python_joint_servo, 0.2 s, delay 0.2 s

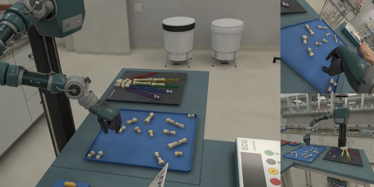R joints 30 72 -58 109 56 -35 15, 470 -266 59, -1 0 -100, 89 45 -1, 13, tips 15 27 125, 15 67 126, 6 43 74, -10 40 66, -21 39 59. Torso joints 825. Base. Camera 1037 -984 687, -45 76 -47, 87 48 -6
arm.servo_j([0.522, 1.261, -1.008, 1.901, 0.984, -0.615, 0.263])
arm.gripper.move(0.013)
arm.move_thumb(0.015, 0.027, 0.125)
arm.move_index(0.015, 0.067, 0.126)
arm.move_middle(0.006, 0.043, 0.074)
arm.move_ring(-0.010, 0.040, 0.066)
arm.move_little(-0.021, 0.039, 0.059)
torso.move(0.825)
base.move(0.000, 0.000, 0.000)

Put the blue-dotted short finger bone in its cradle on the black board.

arm.servo_j([0.455, 1.341, -0.974, 1.772, 0.990, -0.516, 0.386])
arm.move_thumb(0.015, 0.026, 0.125)
arm.move_index(0.015, 0.066, 0.126)
arm.move_little(-0.021, 0.040, 0.059)
